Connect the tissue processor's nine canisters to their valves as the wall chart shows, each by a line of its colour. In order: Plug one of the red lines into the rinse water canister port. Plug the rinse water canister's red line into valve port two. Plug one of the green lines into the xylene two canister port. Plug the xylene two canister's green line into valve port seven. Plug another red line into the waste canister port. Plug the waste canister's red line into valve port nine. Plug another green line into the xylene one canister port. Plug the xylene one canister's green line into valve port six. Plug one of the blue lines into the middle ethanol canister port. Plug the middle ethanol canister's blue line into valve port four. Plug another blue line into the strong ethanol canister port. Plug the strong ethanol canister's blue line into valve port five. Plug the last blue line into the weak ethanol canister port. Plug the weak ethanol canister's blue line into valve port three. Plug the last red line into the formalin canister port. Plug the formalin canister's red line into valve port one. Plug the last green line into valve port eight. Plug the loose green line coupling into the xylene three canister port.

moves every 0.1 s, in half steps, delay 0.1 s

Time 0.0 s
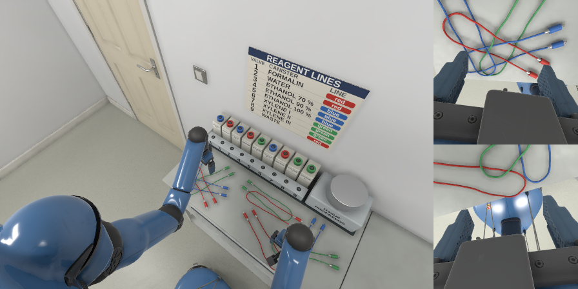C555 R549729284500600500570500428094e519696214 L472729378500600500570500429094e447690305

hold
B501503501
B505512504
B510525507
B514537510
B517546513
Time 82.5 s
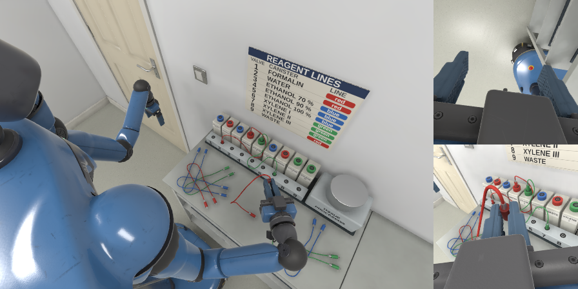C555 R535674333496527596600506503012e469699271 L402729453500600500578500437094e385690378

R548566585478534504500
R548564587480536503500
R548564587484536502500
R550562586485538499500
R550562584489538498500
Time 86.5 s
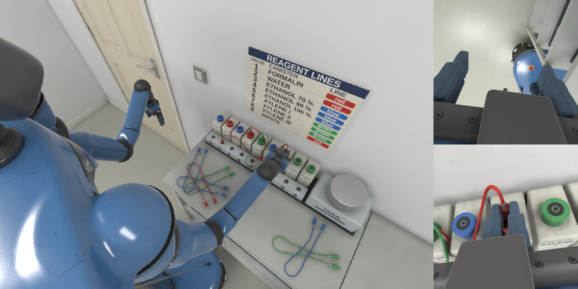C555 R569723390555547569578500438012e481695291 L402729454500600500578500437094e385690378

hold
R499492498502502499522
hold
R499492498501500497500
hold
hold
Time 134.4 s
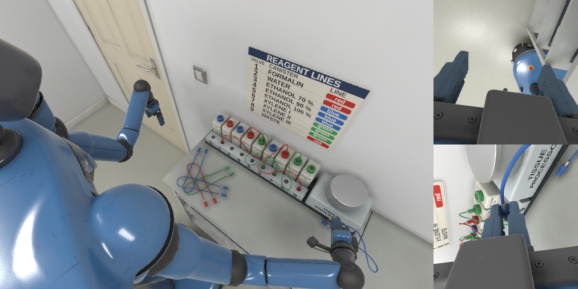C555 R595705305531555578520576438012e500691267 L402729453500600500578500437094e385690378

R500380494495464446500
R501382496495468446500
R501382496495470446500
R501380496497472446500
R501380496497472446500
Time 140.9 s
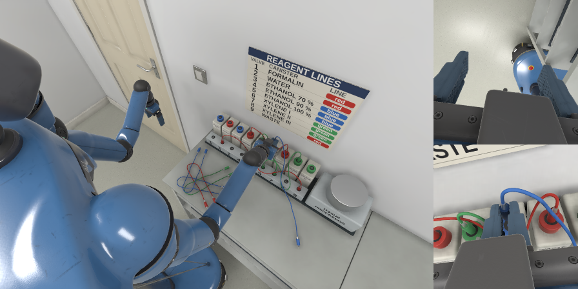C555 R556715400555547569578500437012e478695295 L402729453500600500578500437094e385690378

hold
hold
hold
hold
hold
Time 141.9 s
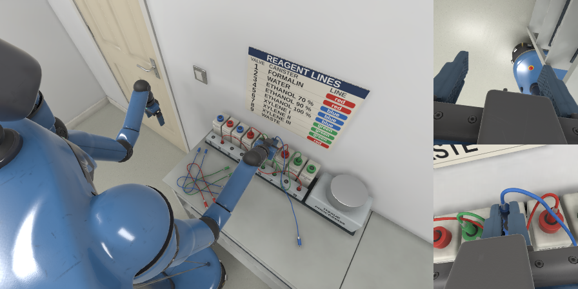C555 R556715400555547569578500437012e478695295 L402729453500600500578500437094e385690378

hold
hold
hold
hold
hold
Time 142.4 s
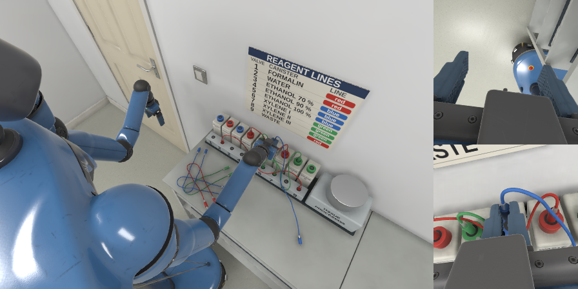C555 R556715400555547569578500437012e478695295 L402729453500600500578500437094e385690378

hold
hold
hold
hold
hold
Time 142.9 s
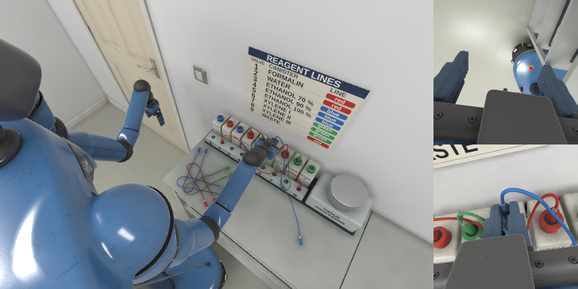C555 R556715400555547569578500437012e478695295 L402729453500600500578500437094e385690378

hold
hold
hold
hold
hold
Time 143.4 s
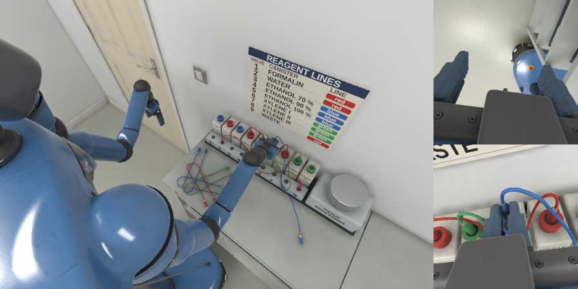C555 R556715400555547569578500437012e478695295 L402729453500600500578500437094e385690378

hold
hold
hold
hold
hold
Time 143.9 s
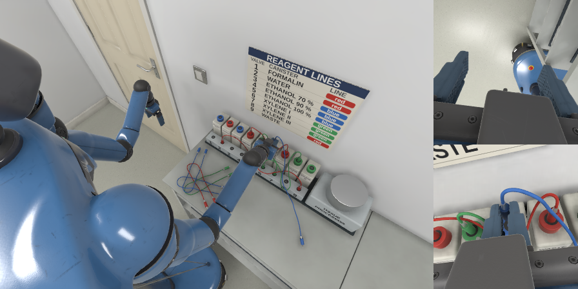C555 R556715400555547569578500437012e478695295 L402729453500600500578500437094e385690378

hold
hold
hold
hold
hold
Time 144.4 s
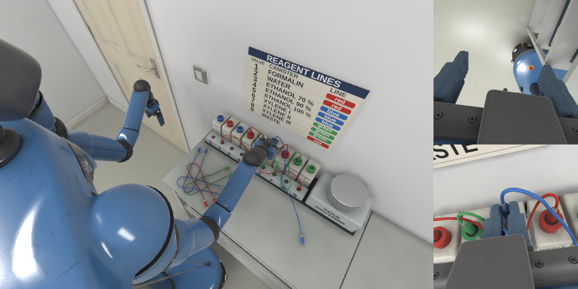C555 R556715400555547569578500437012e478695295 L402729453500600500578500437094e385690378

hold
hold
hold
hold
hold
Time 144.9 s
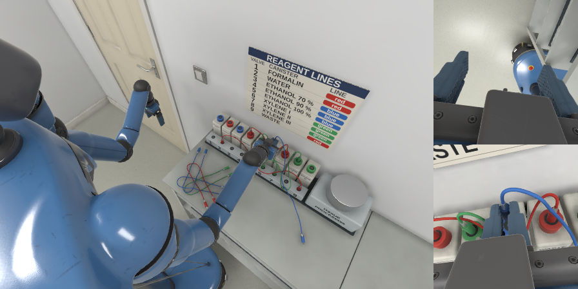C555 R556715400555547569578500437012e478695295 L402729453500600500578500437094e385690378

hold
hold
hold
hold
hold
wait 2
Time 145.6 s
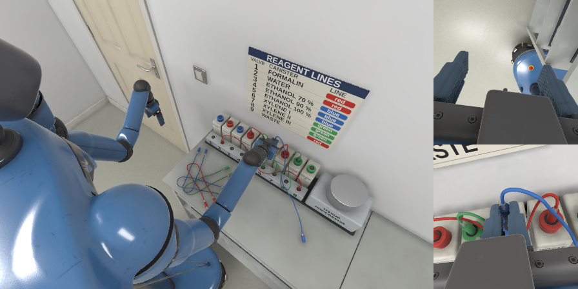C555 R556715400555547569578500437012e478695295 L402729453500600500578500437094e385690378

hold
hold
hold
hold
hold
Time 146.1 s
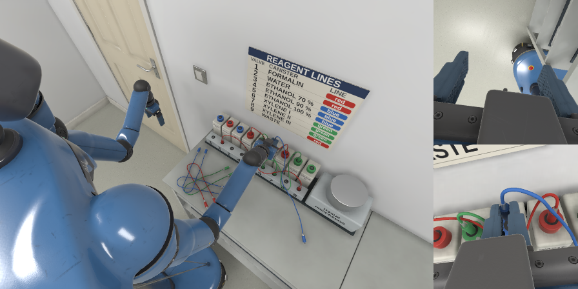C555 R556715400555547569578500437012e478695295 L402729453500600500578500437094e385690378

hold
hold
hold
hold
hold
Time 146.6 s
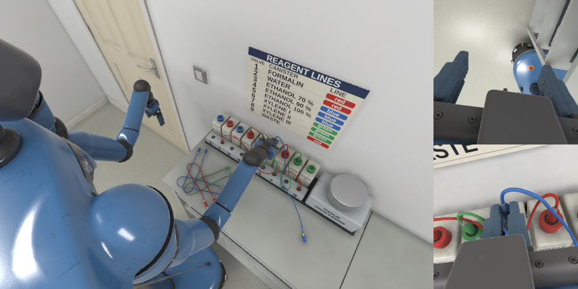C555 R556715400555547569578500437012e478695295 L402729453500600500578500437094e385690378

hold
hold
hold
hold
hold
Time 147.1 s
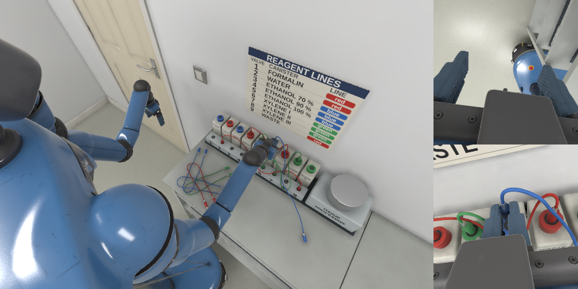C555 R556715400555547569578500437012e478695295 L402729453500600500578500437094e385690378

hold
hold
hold
hold
hold
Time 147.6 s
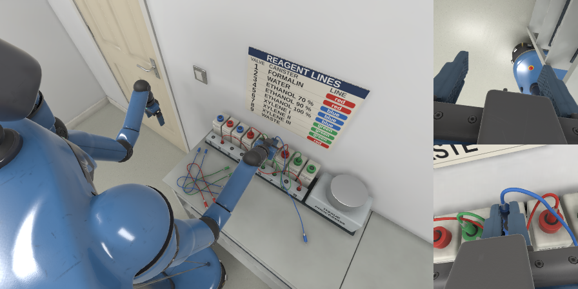C555 R556715400555547569578500437012e478695295 L402729453500600500578500437094e385690378

hold
hold
hold
hold
hold
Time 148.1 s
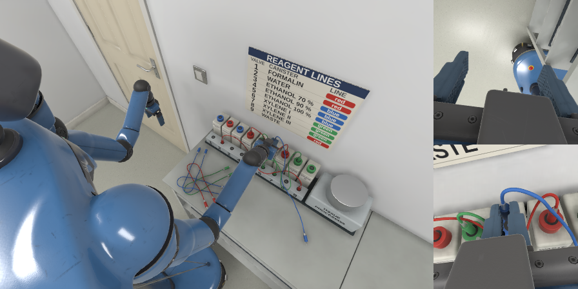C555 R556715400555547569578500437012e478695295 L402729453500600500578500437094e385690378

hold
hold
hold
hold
hold
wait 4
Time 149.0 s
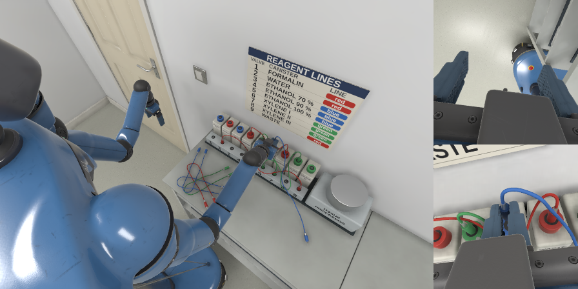C555 R556715400555547569578500437012e478695295 L402729453500600500578500437094e385690378

hold
hold
hold
hold
hold
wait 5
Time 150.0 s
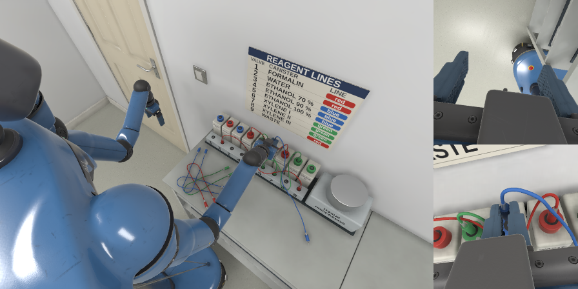C555 R556715400555547569578500437012e478695295 L402729453500600500578500437094e385690378

hold
hold
hold
hold
hold
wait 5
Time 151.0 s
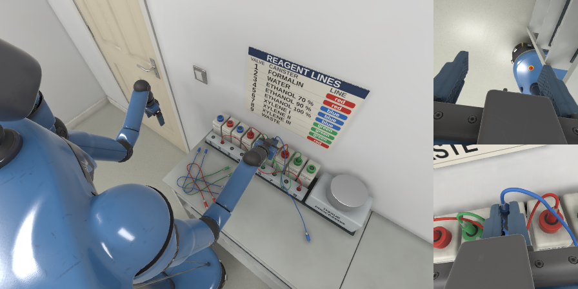C555 R556715400555547569578500437012e478695295 L402729453500600500578500437094e385690378

hold
hold
hold
hold
hold
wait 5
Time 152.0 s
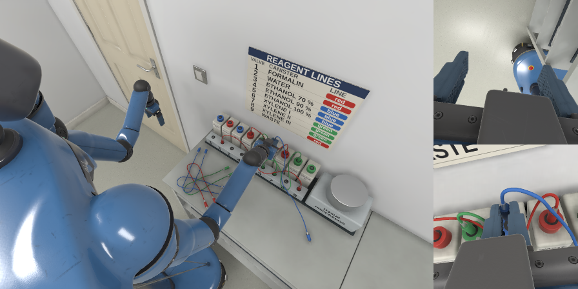C555 R556715400555547569578500437012e478695295 L402729453500600500578500437094e385690378

hold
hold
hold
hold
hold
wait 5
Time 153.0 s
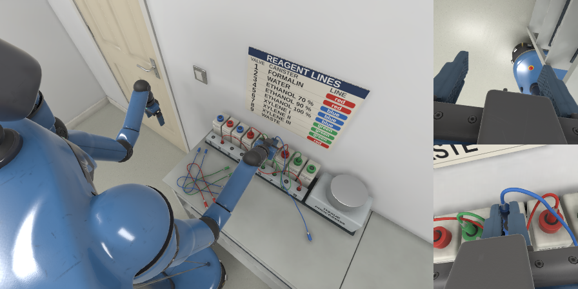C555 R556715400555547569578500437012e478695295 L402729453500600500578500437094e385690378

hold
hold
hold
hold
hold
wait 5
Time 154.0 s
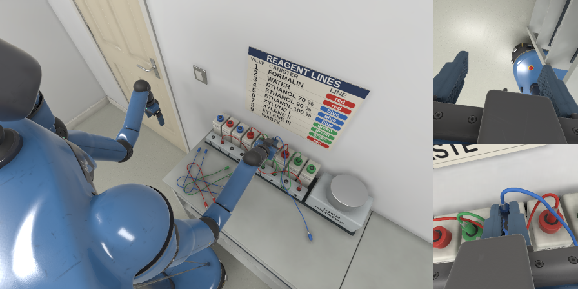C555 R556715400555547569578500437012e478695295 L402729453500600500578500437094e385690378

hold
hold
hold
hold
hold
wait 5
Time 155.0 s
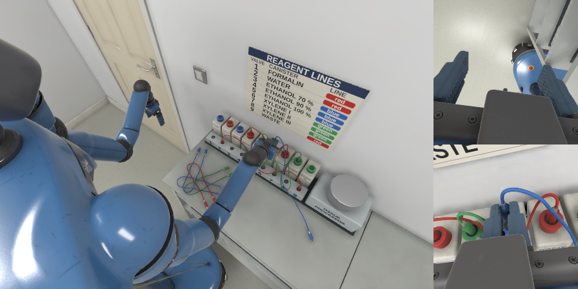C555 R556715400555547569578500437012e478695295 L402729453500600500578500437094e385690378

hold
hold
hold
hold
hold
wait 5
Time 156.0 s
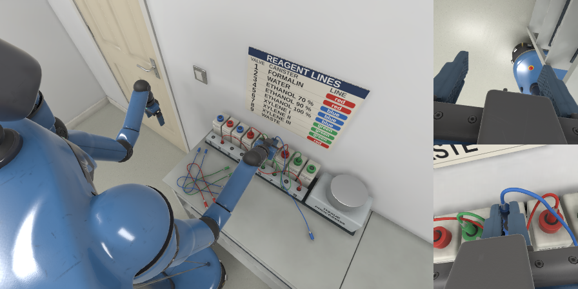C555 R556715400555547569578500437012e478695295 L402729453500600500578500437094e385690378

hold
hold
hold
hold
hold
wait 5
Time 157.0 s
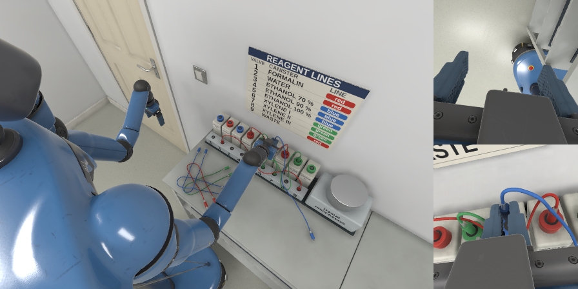C555 R556715400555547569578500437012e478695295 L402729453500600500578500437094e385690378

hold
hold
hold
hold
hold
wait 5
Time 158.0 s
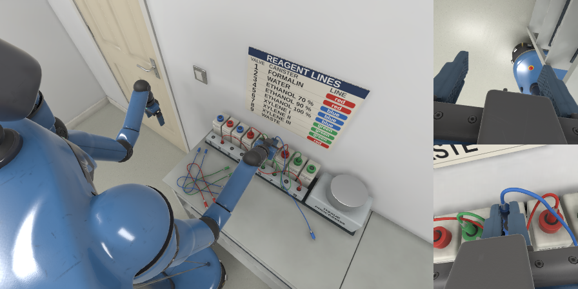C555 R556715400555547569578500437012e478695295 L402729453500600500578500437094e385690378

hold
hold
hold
hold
hold
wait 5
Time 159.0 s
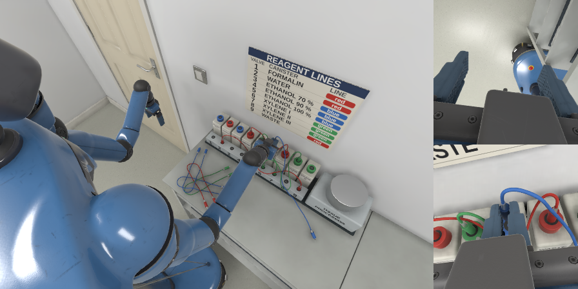C555 R556715400555547569578500437012e478695295 L402729453500600500578500437094e385690378

hold
hold
hold
hold
hold
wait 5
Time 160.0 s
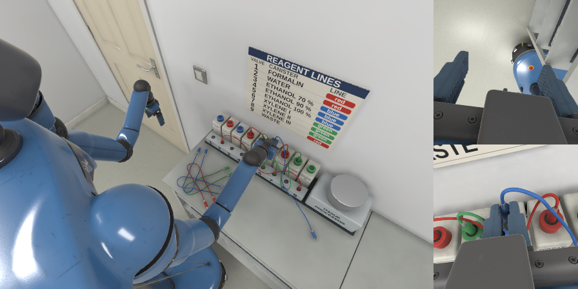C555 R556715400555547569578500437012e478695295 L402729453500600500578500437094e385690378

hold
hold
hold
hold
hold
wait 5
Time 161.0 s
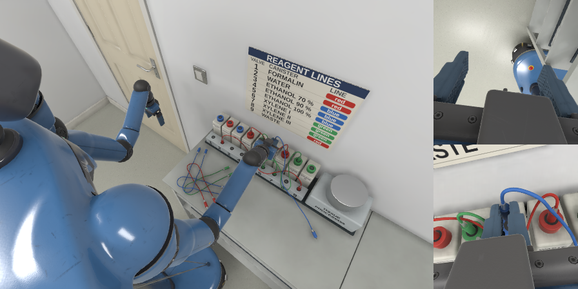C555 R556715400555547569578500437012e478695295 L402729453500600500578500437094e385690378

hold
hold
hold
hold
hold
hold
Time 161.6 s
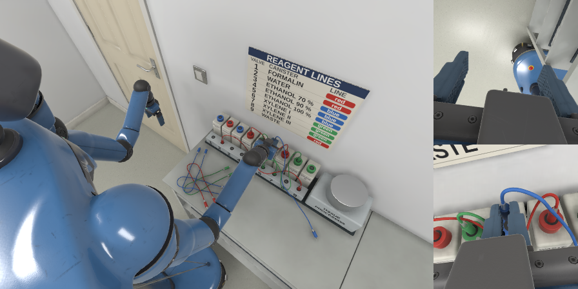C555 R556715400555547569578500437012e478695295 L402729453500600500578500437094e385690378

hold
hold
hold
hold
hold
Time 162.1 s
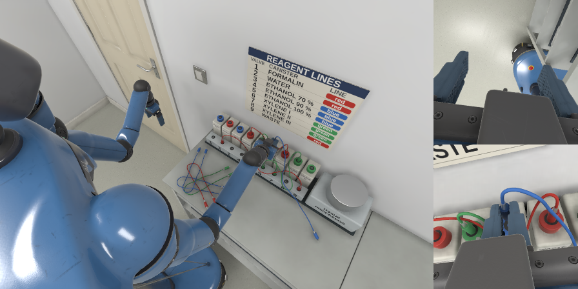C555 R556715400555547569578500437012e478695295 L402729453500600500578500437094e385690378

hold
hold
hold
hold
hold
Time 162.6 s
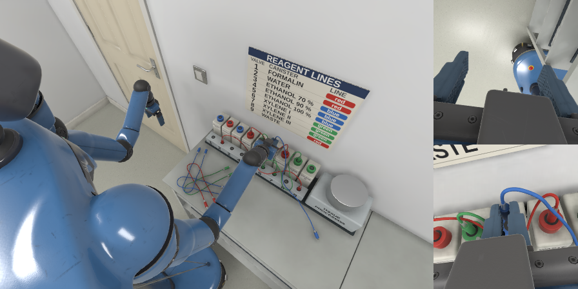C555 R556715400555547569578500437012e478695295 L402729453500600500578500437094e385690378

hold
hold
hold
hold
hold
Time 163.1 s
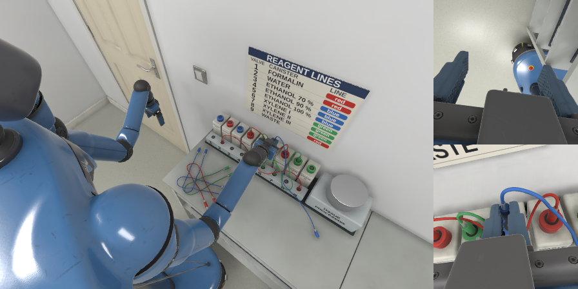C555 R556715400555547569578500437012e478695295 L402729453500600500578500437094e385690378

hold
hold
hold
hold
hold
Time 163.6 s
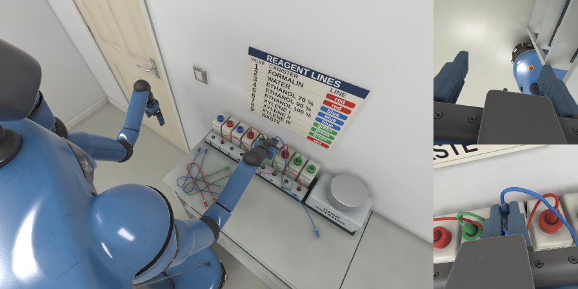C555 R556715400555547569578500437012e478695295 L402729453500600500578500437094e385690378

hold
R499510498
R499520498
R499522498
R499520498
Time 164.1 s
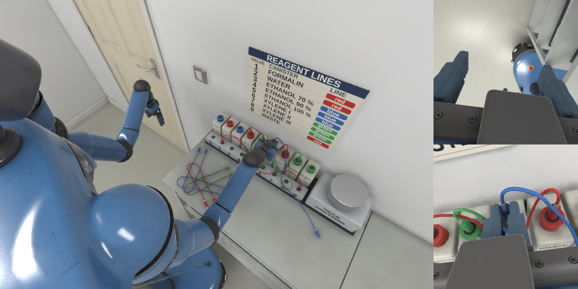C555 R556718400555547569578500437012e477695294 L402729453500600500578500437094e385690378

R500518500
R500516500
R499520498496500501500
R499532498495500504500
R499546498494500506500
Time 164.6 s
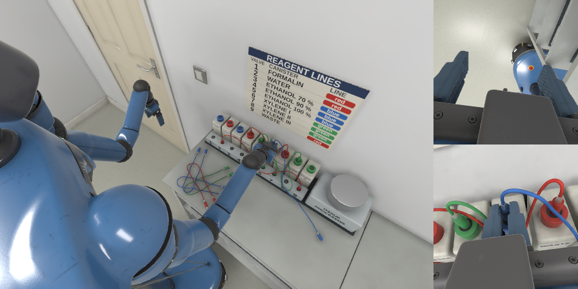C555 R556722400555547569578500437012e477695294 L401729453500600500578500437094e385690378

R499558498490500508500
R501558497
R501554497
R501540497491500510500
R499518498494500506500
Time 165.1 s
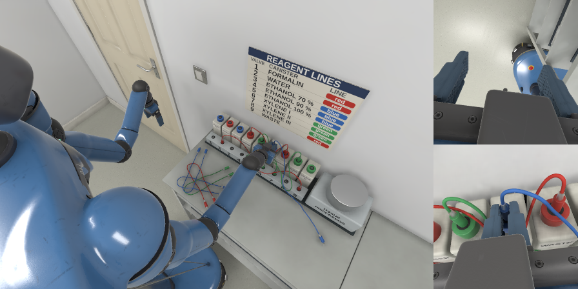C555 R556723400556546569578500437012e478695295 L401729453500600500578500437094e385690378

R499504498497500503500
R500494500500500500500
R500492500
hold
hold
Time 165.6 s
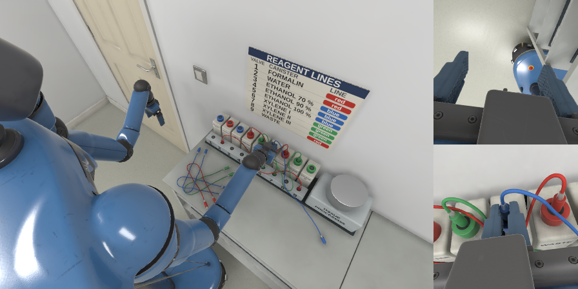C555 R556723400555547569578500437012e477695294 L402729454500600500578500437094e385690378

hold
hold
hold
hold
hold
